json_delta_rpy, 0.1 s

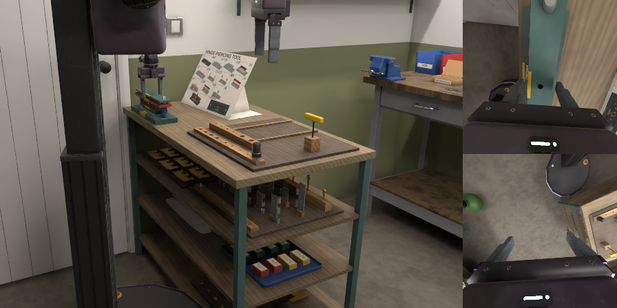R 337 -372 1235, 0 0 -100, 0 100 0, 110. L 98 733 923, 0 1 -100, 94 35 0, 66. Base. Camera 80 -1381 1361, 17 93 -33, 98 -17 1

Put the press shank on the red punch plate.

{"right": {"position": {"x": 0.2, "y": 0.3, "z": 0.0}}, "left": {"position": {"x": 0.3, "y": 0.1, "z": 0.4}}}
